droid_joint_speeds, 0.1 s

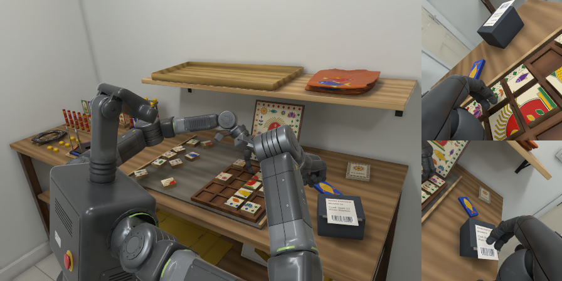R joints 144 82 -88 123 92 -82 34, 449 -323 1009, 17 3 -99, 97 17 17, 54, tips 15 12 124, 24 81 126, 6 82 125, -10 40 66, -22 39 59. L joints 109 24 -87 70 114 -55 -35, 644 3 855, 7 -13 -99, -27 95 -15, 56, tips 15 -9 124, 24 -80 125, 7 -81 126, -9 -42 56, -22 -42 51. Torso joints 123. Base. Camera -107 -731 1450, 54 74 -40, 78 -62 -9

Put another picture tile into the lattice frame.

[0.02, -0.01, 0.01, -0.01, 0.01, -0.02, 0.00, 0.44, 0.000, 0.000, 0.000, 0.000, 0.000, 0.000, 0.000, 0.000, 0.000, 0.000, 0.000, 0.000, 0.000, 0.000, 0.000, 0.29, 0.55, -0.25, 0.47, -0.33, 0.15, 0.86, 0.43, 0.000, -0.011, 0.000, 0.000, 0.000, 0.000, 0.000, 0.000, 0.000, 0.000, 0.000, 0.000, 0.005, 0.011, 0.016, -0.006, 0.000, 0.000, 0.00]
